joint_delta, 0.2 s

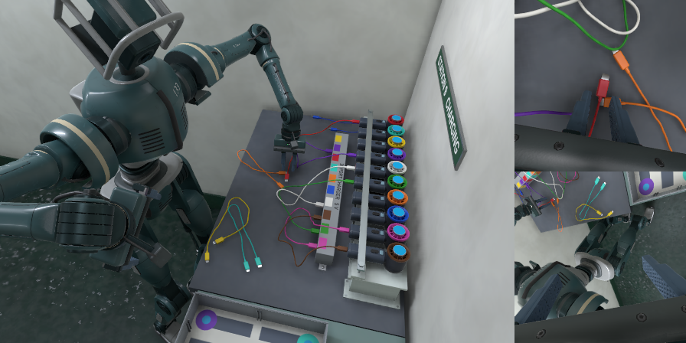R joints -25 118 41 90 -27 105 -166, 355 -313 469, -28 52 -81, 14 -81 -57, 110. L joints 56 88 -93 116 80 -46 -41, 311 371 44, 10 -21 -97, -93 -37 -1, 25. Torso joints 458. Base. Camera 753 -563 1012, -38 61 -69, 85 52 -1

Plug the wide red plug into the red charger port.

R500501500500500500500500 L491474495490475504522493
